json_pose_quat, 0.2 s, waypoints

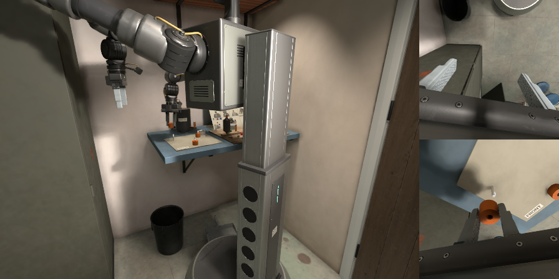R 538 -42 111, -10 18 -98, -89 -45 0, 33. L 399 299 277, 0 0 -100, -83 55 0, 110. Base. Camera -441 662 356, 65 -70 -28, -74 -68 -3
{"right": {"position": [0.538, -0.042, 0.111], "rotation": [0.053, -0.848, 0.520, 0.091], "gripper": 0.033}, "left": {"position": [0.399, 0.299, 0.277], "rotation": [0.001, -0.474, 0.881, -0.002], "gripper": 0.110}, "base": [0.000, 0.000, 0.000]}

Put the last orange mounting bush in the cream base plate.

{"right": {"position": [0.537, -0.042, 0.118], "gripper": 0.028}, "left": {"position": [0.400, 0.299, 0.276]}}
